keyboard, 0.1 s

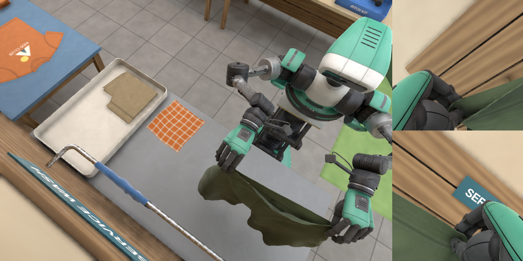R 143 679 176, -32 79 -52, -45 -61 -65, 0, tips 15 49 120, 20 60 126, 3 57 125, -13 52 122, -28 54 109. L 417 667 -7, -27 79 -55, 34 61 71, 0, tips 13 -48 121, 22 -53 125, 2 -55 125, -12 -48 122, -27 -50 109. Base. Camera 1234, 5 91 41, 100 -6 0

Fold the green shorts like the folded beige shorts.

R> r2 s1 L> f1 s1
